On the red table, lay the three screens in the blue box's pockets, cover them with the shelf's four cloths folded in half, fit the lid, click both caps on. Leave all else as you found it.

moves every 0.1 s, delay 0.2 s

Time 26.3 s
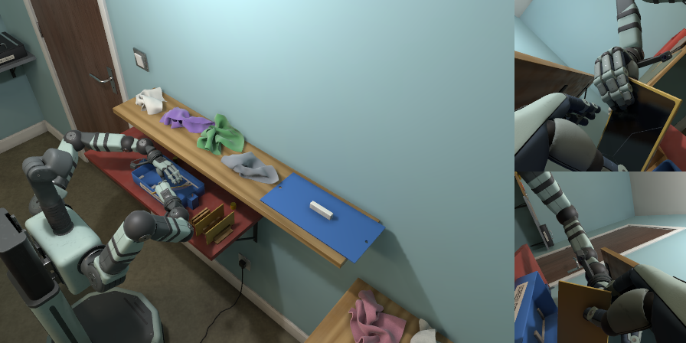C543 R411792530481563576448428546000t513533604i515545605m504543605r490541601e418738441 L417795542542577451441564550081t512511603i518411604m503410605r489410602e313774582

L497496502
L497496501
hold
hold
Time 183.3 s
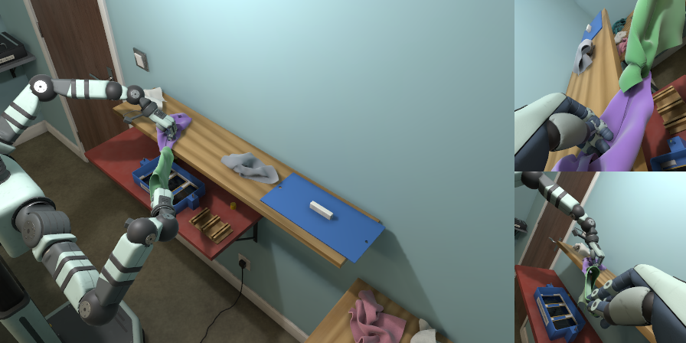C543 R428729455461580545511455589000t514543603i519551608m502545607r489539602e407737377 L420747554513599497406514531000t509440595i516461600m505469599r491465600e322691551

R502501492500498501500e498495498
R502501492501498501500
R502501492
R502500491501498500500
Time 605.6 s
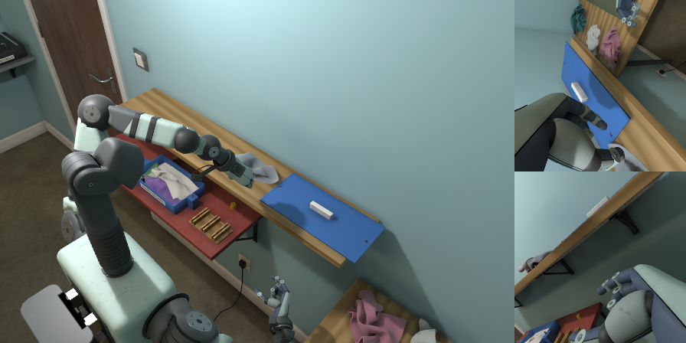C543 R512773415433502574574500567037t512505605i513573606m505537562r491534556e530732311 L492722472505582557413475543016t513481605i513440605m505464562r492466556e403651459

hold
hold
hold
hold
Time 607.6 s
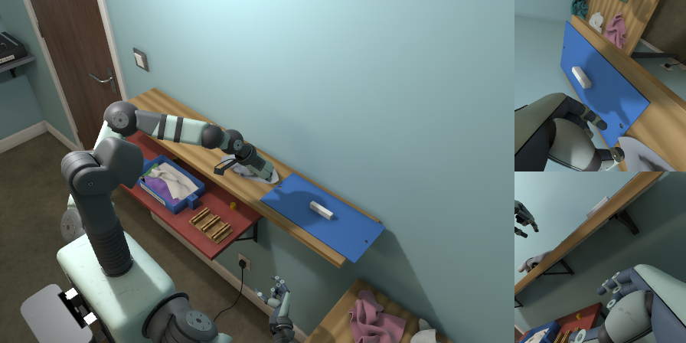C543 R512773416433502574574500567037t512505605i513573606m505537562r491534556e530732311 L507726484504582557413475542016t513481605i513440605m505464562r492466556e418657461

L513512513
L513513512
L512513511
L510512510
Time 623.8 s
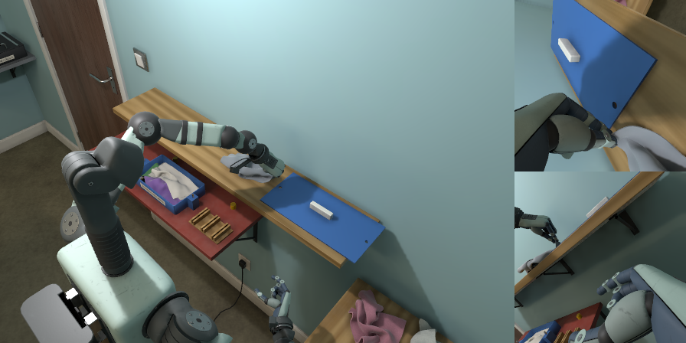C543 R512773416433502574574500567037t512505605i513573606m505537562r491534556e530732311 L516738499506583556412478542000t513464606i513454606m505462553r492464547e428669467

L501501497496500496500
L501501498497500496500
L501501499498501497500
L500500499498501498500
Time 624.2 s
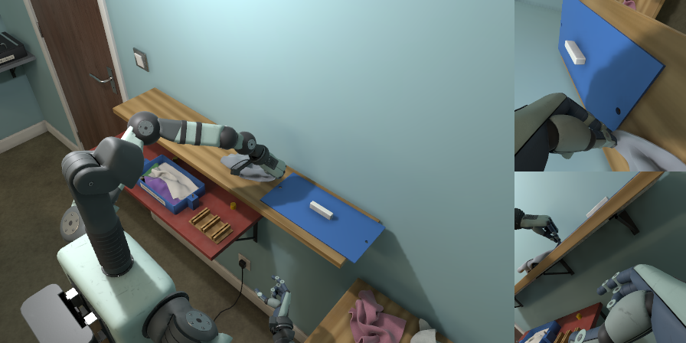C543 R512773416433502574574500567037t512505605i513573606m505537562r491534556e530732311 L518739497511585551411485543000t513464606i513454606m505462553r492464547e427670470

L499500499
L499500499499500499500
hold
hold
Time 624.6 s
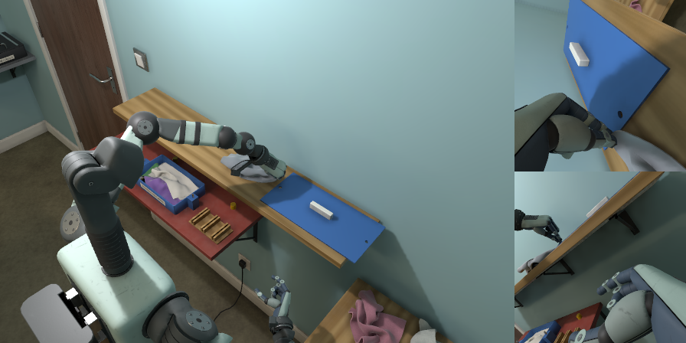C543 R512773416433502574574500567037t512505605i513573606m505537562r491534556e530732311 L519740497514586549411489544000t513464606i513454606m505462553r492464547e426672471

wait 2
Lt505462479
L498499500t503473487i505526486m500500502r500501502
L498499500499500499500t501496497i501502498m500503504r500502505
L497498500499500498500t500517500i499485500m500501508r500501506
L497498500498500497500t500521499i499481500m500501504r500500506
L497498501497500496500t500522499i499483499m500501503r500501504
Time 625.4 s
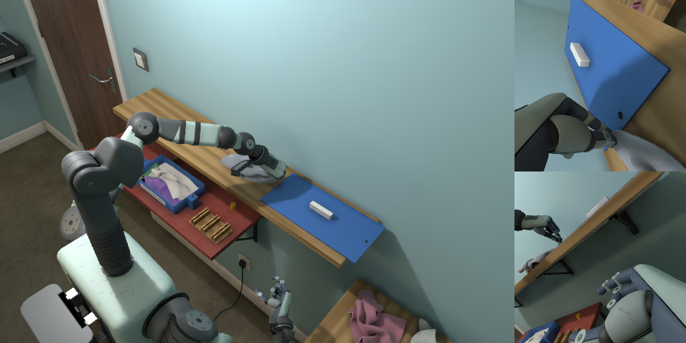C543 R512773416433502574574500567037t512505605i513573606m505537562r491534556e530732311 L519740497515586548411491544000t513464605i514453606m505463555r492465549e426672472

L497499501497500496500t499511499i499493499m500500502r500501503
L497498501497500496500t500503499i500500499m500499503
L497498501496500496500
L497498500496500496500t500499500
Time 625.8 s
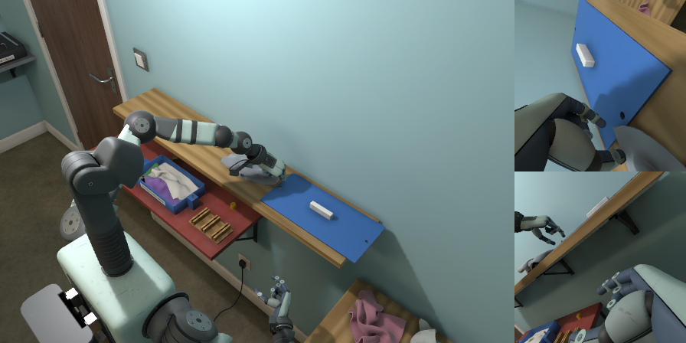C543 R512773416433502574574500567037t512505605i513573606m505537562r491534556e530732311 L519739497519587545410497544022t513485604i513436605m505465560r492466555e423673474

L497498501497500496500
L497498501497501496500
L498498501496501496500
L498498500497500497500
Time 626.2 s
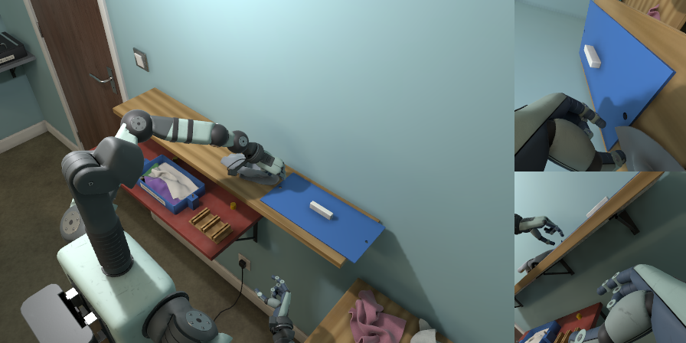C543 R512773416433502574574500567037t512505605i513573606m505537562r491534556e530732311 L519739497524588540410504544022t513484604i513437605m505463562r492466556e420674477

L497498500498500497500
L497499500498500498500
hold
hold
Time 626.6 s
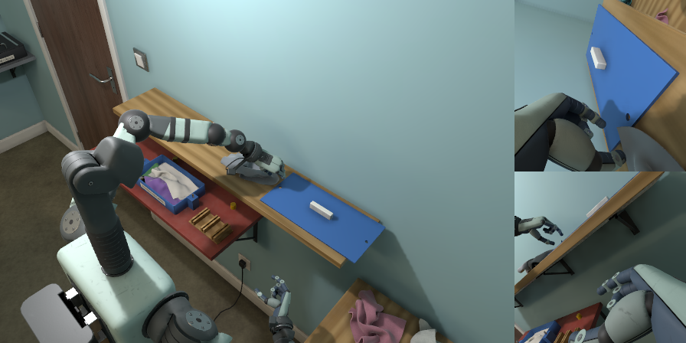C543 R512773416433502574574500567037t512505605i513573606m505537562r491534556e530732311 L518738497529588536411511545022t513484604i513437605m505463562r492466556e417675479

L499499500
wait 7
L498499500500501499500
L498500500499501499500
L498501500499502499500
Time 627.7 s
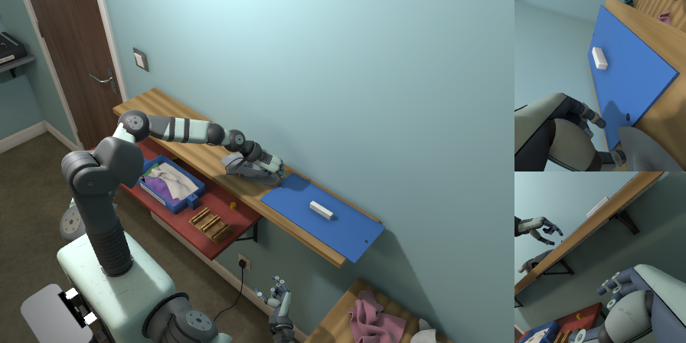C543 R512773416433502574574500567037t512505605i513573606m505537562r491534556e530732311 L518738497529589535411512544022t513484604i513437605m505463562r492466556e417676479

L499501499499503498500
L499501500498504498500
L499501500498505498500
L499502500498506498500
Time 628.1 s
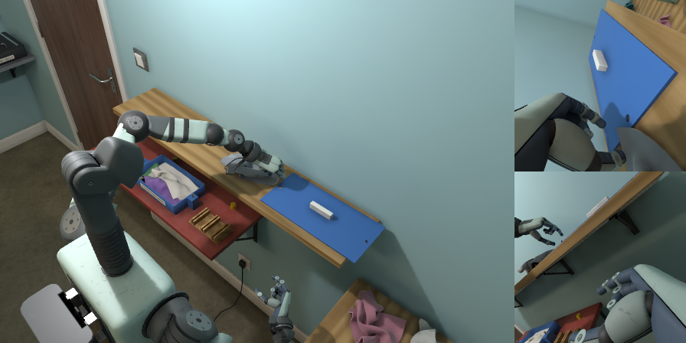C543 R512773416433502574574500567037t512505605i513573606m505537562r491534556e530732311 L519739497532589533413514547022t513484604i513437605m505463562r492466556e416677480

L499501499498505498500
L499501499498504498500
L499501499499504498500
L499501499499503499500
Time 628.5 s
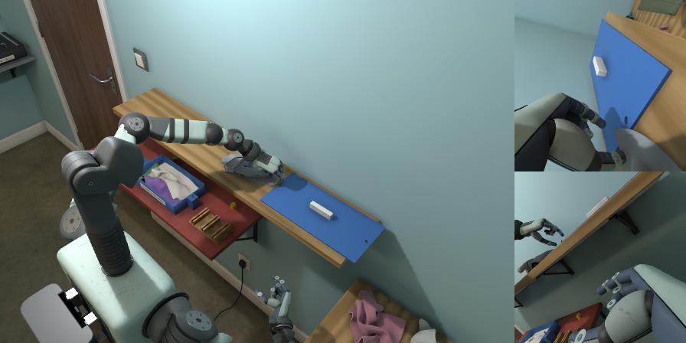C543 R512773416433502574574500567037t512505605i513573606m505537562r491534556e530732311 L519740497537589528417518553022t513484604i513437605m505463562r492466556e416680482

hold
hold
hold
hold
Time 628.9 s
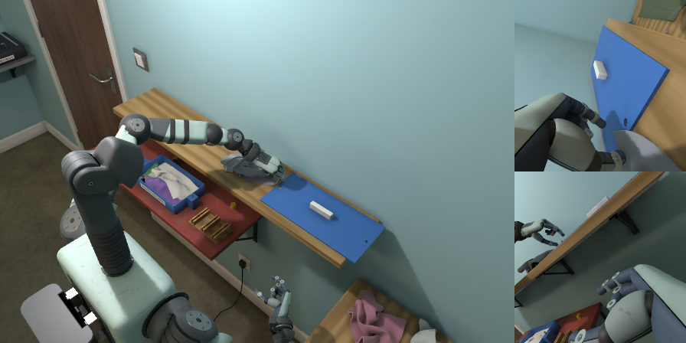C543 R512773416433502574574500567037t512505605i513573606m505537562r491534556e530732311 L520740497539588525420520556022t513484604i513437605m505463562r492466556e416681483

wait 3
L498500500
L498501500
L498502500
L498502500
L499502500
L499502500
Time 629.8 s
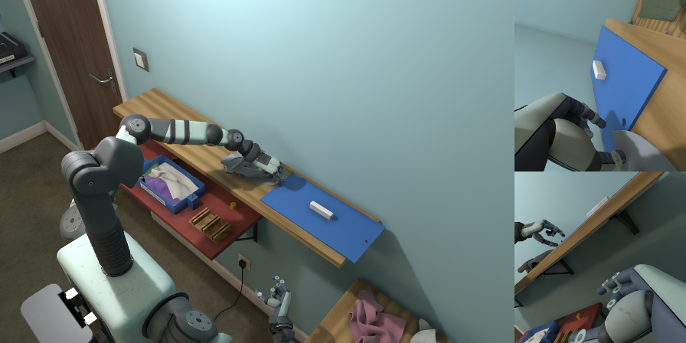C543 R512773416433502574574500567037t512505605i513573606m505537562r491534556e530732311 L519741497539589525420520556022t513484604i513437605m505463562r492466556e416682483

L498502500
L498502500
L498502499
L498502499500501499500
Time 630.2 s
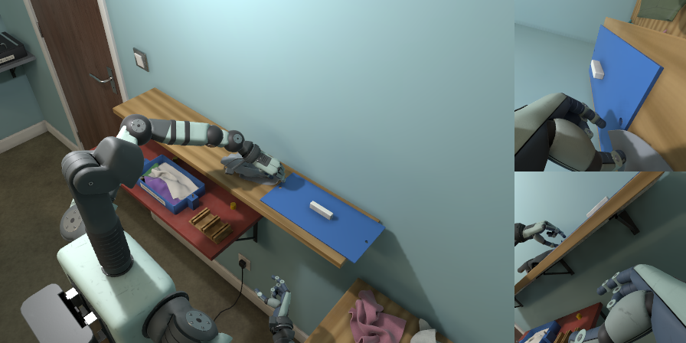C543 R512773416433502574574500567037t512505605i513573606m505537562r491534556e530732311 L519742497539589525420520556022t513484604i513437605m505463562r492466556e416682483

L499503500
L499503500
L498502500
L498502500
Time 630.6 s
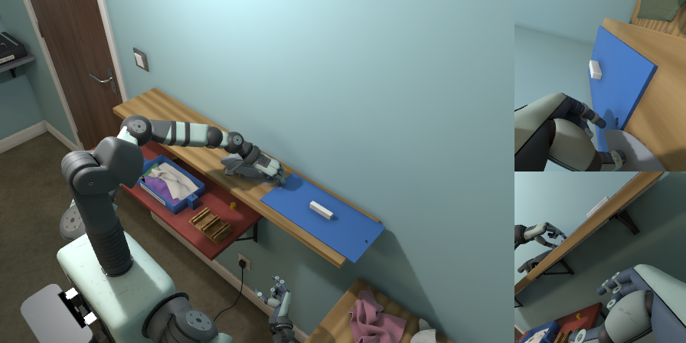C543 R512773416433502574574500567037t512505605i513573606m505537562r491534556e530732311 L520744497540588524420521557022t513484604i513437605m505463562r492466556e416683484

L498503500
hold
L498499500
L499499500
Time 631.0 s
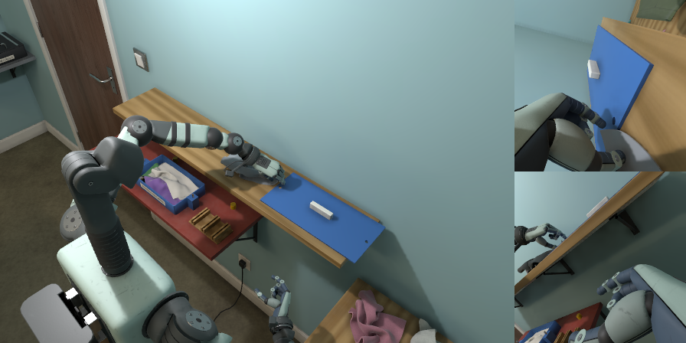C543 R512773416433502574574500567037t512505605i513573606m505537562r491534556e530732311 L519745497540588524420521557022t512484604i513437605m505463562r492466556e416684484

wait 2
Lt500501500
hold
Lt500500501i500501500
L497500500t500496500i500504500
L496500501i500504500
L496500502t501495500i500504500
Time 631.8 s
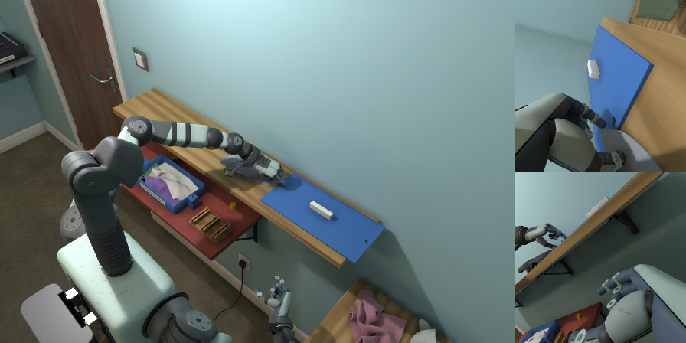C543 R512773416433502574574500567037t512505605i513573606m505537562r491534556e530732311 L520745497540588524420520557022t512484604i513437605m505463562r492466556e416684484

L496500501t501496500i500504500
L496500501t500496500i500504500
L496500501t500496500i500504500
L496500502t500496500i500504500
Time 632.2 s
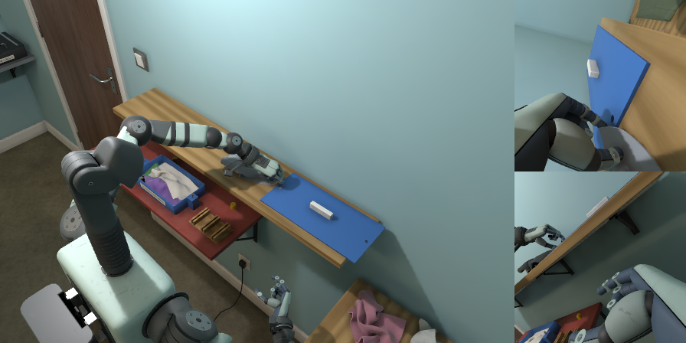C543 R512773416433502574574500567037t512505605i513573606m505537562r491534556e530732311 L519745497540588524420520557014t512479604i513442605m505463562r492466556e416684484

L496500502i500504500
L496500502t500497500i500504500
L496501502t500497500i500504500
L496501501t500497500i500505500
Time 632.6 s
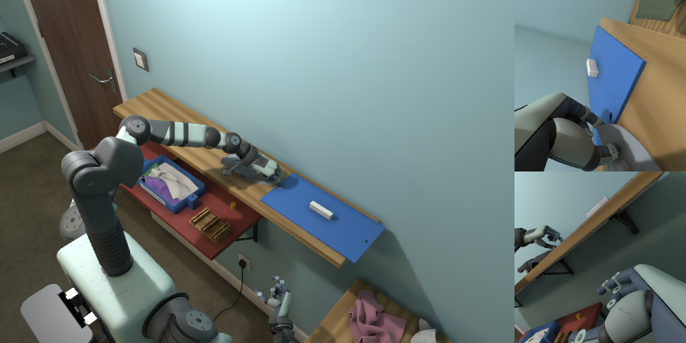C543 R512773416433502574574500567037t512505605i513573606m505537562r491534556e530732311 L518745498540588524420521557007t512475604i513446605m505463562r492466556e415684484

L496501501t500497500i500505500
L497500501t501497500i501505500
Lt501497501i501505500
Lt501497501i501505500
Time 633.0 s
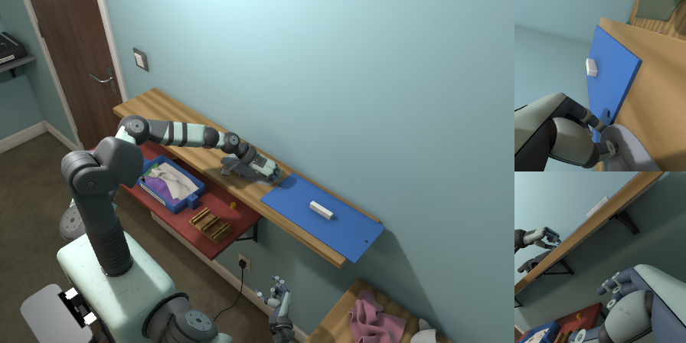C543 R512773416433502574574500567037t512505605i513573606m505537562r491534556e530732311 L516746499540588524420521557000t512470604i513451606m505463562r492466556e414684485

L499500500t501496500i501505499
Lt501494500i501506498
Lt501494500i501506498
Li500504499
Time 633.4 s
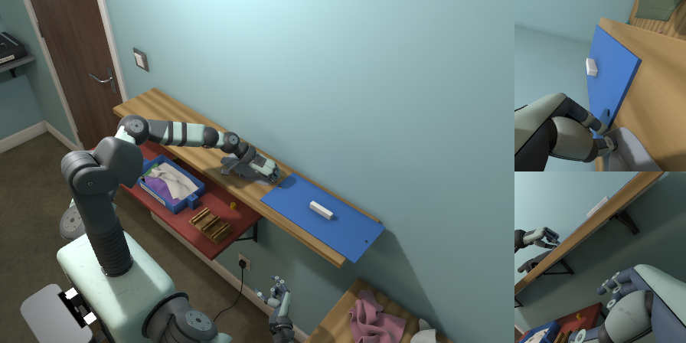C543 R512773416433502574574500567037t512505605i513573606m505537562r491534556e530732311 L516745499540588524420521557000t512468605i514455606m505463562r492466556e414684485

Lt502486495i502513495m500500499r500500499
L499500500t504473487i505527486m500500497r500500497
Lt506462479i508535477
Lm500500497
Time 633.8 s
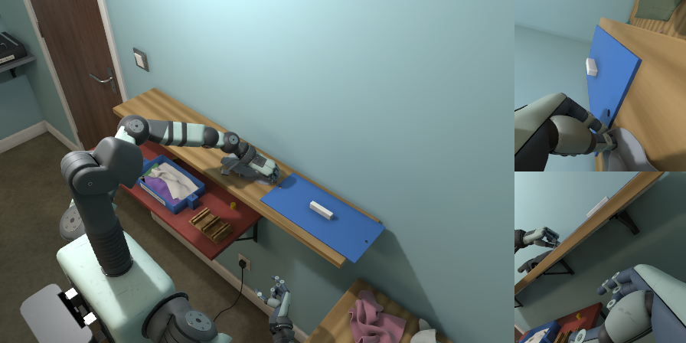C543 R512773416433502574574500567037t512505605i513573606m505537562r491534556e530732311 L516745499540588524420521557000t512466606i514455606m505463562r492466556e414684485

Lt505468484i506529482m500500497r500500498
Lt505470485i506529483r500500498
Lt504478490i505522489m500500497r500500498
Lt503482493i503518492r500500498
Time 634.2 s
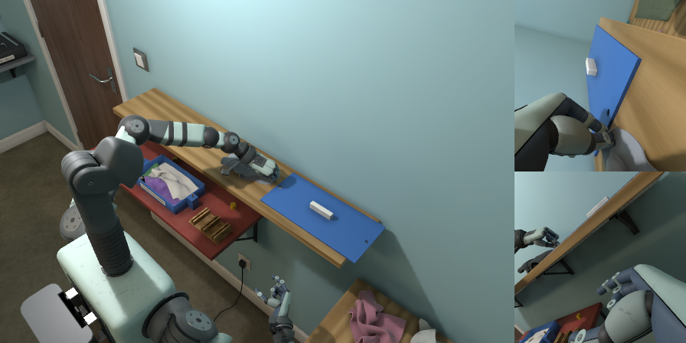C543 R512773416433502574574500567037t512505605i513573606m505537562r491534556e530732311 L516746499540588524420520557000t511463605i514457605m505463558r492466552e414684485

L498500500m500500498r500500498
Lm500500498r500500498
Lm500500498r500499498
Lm500499498
Lr500499499
Lr500499499
hold
Lr500499499
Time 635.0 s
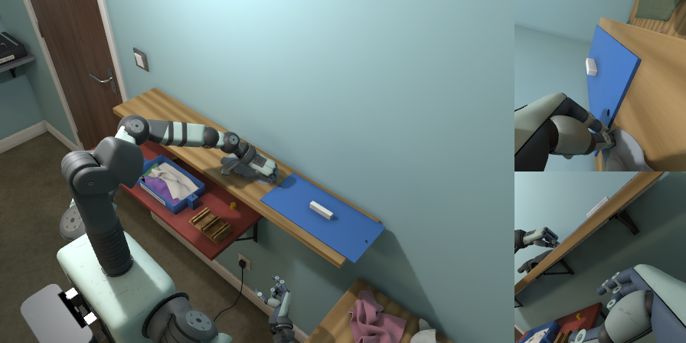C543 R512773416433502574574500567037t512505605i513573606m505537562r491534556e530732311 L516746499540588524420521557000t511464605i515457606m505462553r492465547e414684485

hold
Lt503478491i503521490
L499498499t504475489i504525487
L499496499t504472486i505527484
L498494499t503478491i503521490
L498491499t503482493i503518492
L498490499
L498490499
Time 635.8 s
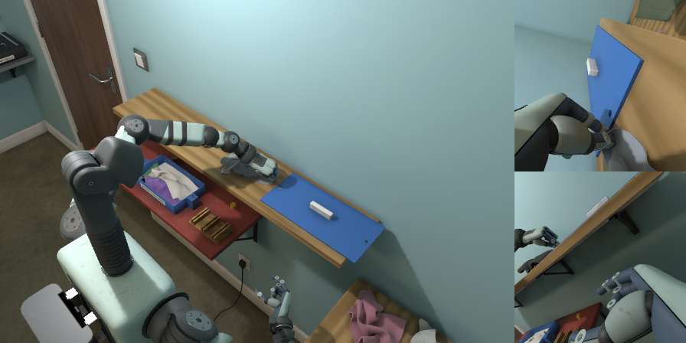C543 R512773416433502574574500567037t512505605i513573606m505537562r491534556e530732311 L516745499540588524420520557000t511464605i514457605m505462553r492464547e414683485

L498491499
L498491499
L498493499
L498495500
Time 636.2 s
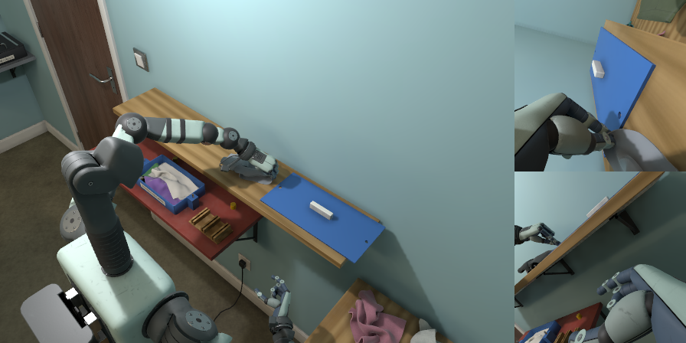C543 R512773416433502574574500567037t512505605i513573606m505537562r491534556e530732311 L516741499540588524420521557000t511464605i514457605m505462553r492464547e413681484

L498497500
L498498500
hold
hold
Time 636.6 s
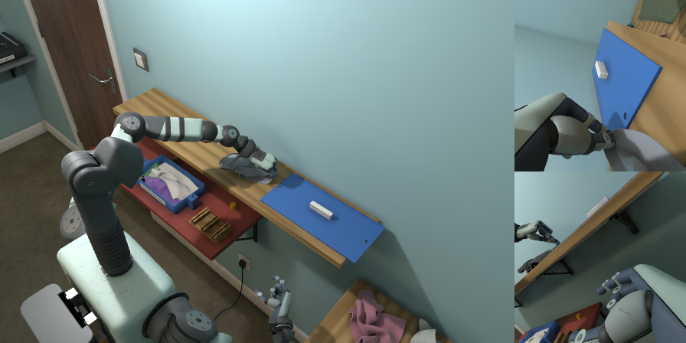C543 R512773416433502574574500567037t512505605i513573606m505537562r491534556e530732311 L516739499540588524420521557000t511464605i514457605m505462553r492464547e412680483

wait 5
L498498499
L498498499501499501500
L497496499502499502500
L497493498503499502500
L495490497504498504500
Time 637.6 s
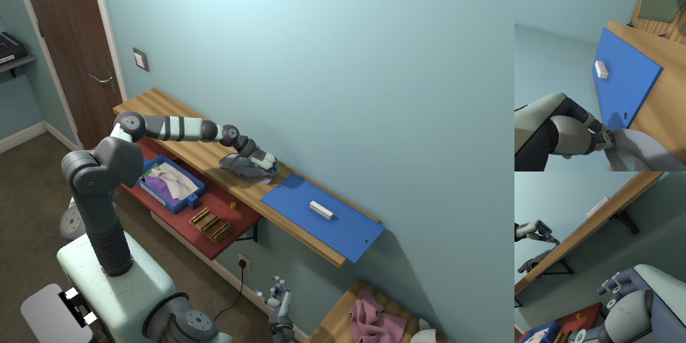C543 R512773416433502574574500567037t512505605i513573606m505537562r491534556e530732311 L516738498539588525420519556000t511464605i514457605m505462553r492464547e412680483

L494488497505497506500
L494486497506496506500
L493485497507496506500
L493485497507496507500
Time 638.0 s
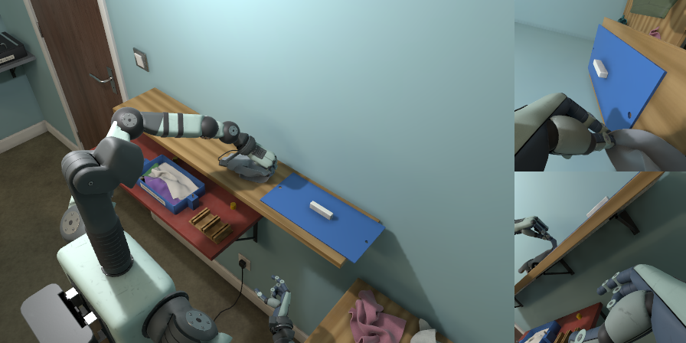C543 R512773416433502574574500567037t512505605i513573606m505537562r491534556e530732311 L514734498532589532417510555000t511464605i514457605m505462553r492464547e413674480

L493485496507497507500
L493485496507497507500
L493486497507496507500
L493486497507496507500
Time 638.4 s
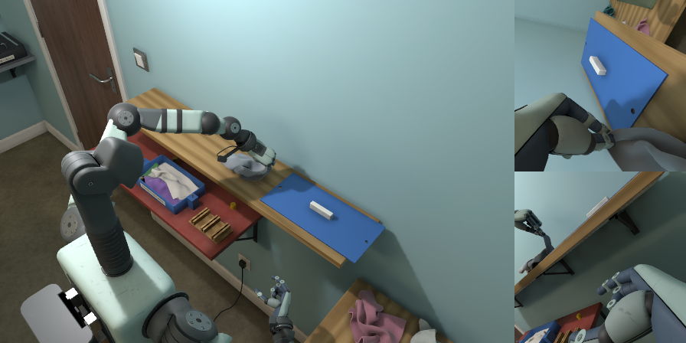C543 R512773416433502574574500567037t512505605i513573606m505537562r491534556e530732311 L511727497521588543414496551000t511464605i514457605m505462553r492464547e414666473

L493485497507497507500
L492484497506497506500
L491485496505497505500
L489484494504498504500
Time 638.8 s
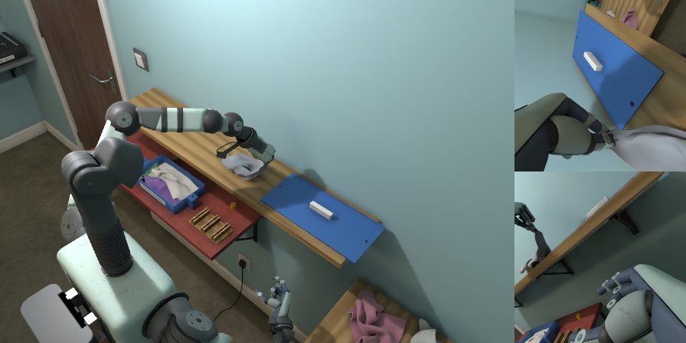C543 R512773416433502574574500567037t512505605i513573606m505537562r491534556e530732311 L508721496510584553413482545000t510464605i514457605m505462553r492464547e416659465

L487483493503499503500
L485483492
L484483491e487493496
L483482491500499500500e485493497
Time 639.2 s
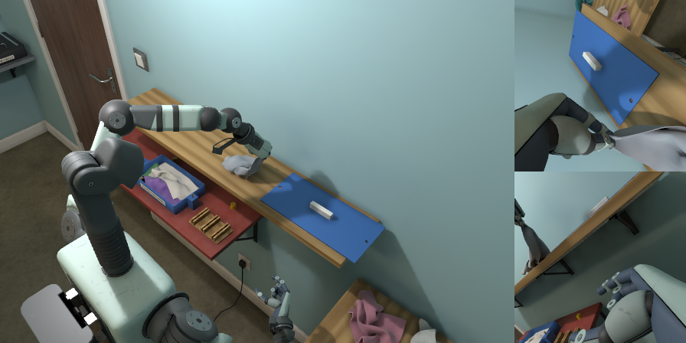C543 R512773416433502574574500567037t512505605i513573606m505537562r491534556e530732311 L504714494504582558413475541000t510464605i514457605m505462553r492464547e415654459

L483482491
L484482491
L485482491
L484484489499500501500
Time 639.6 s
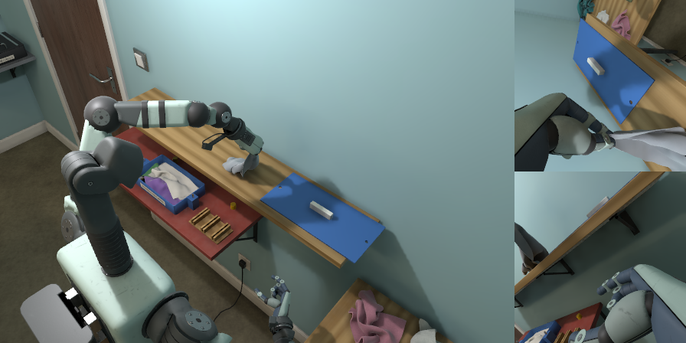C543 R512773416433502574574500567037t512505605i513573606m505537562r491534556e530732311 L497706489504582558412475541000t510464605i514457605m505462553r492464547e408650456

L484486487
L484489486498500502500
L484491484496500503500
L485494482495500504500
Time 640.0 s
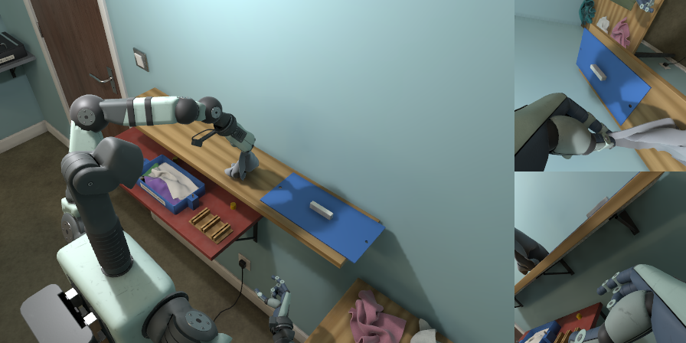C543 R512773416433502574574500567037t512505605i513573606m505537562r491534556e530732311 L491700484503582557413474541000t510464605i514457605m505462553r492464547e402647453

L486495482495500504500
L486497481495500504500
L485498480495500504500
L486501481495500504500
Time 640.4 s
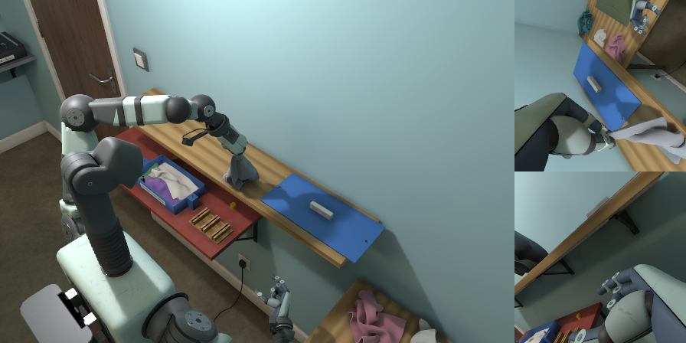C543 R512773416433502574574500567037t512505605i513573606m505537562r491534556e530732311 L486697476498586551414473543000t510464605i514457605m505462553r492464547e398645450

L487504482495500504500
L489507482494500504500
L489510482494500505500e499505510
L490511484494501504500e501507514
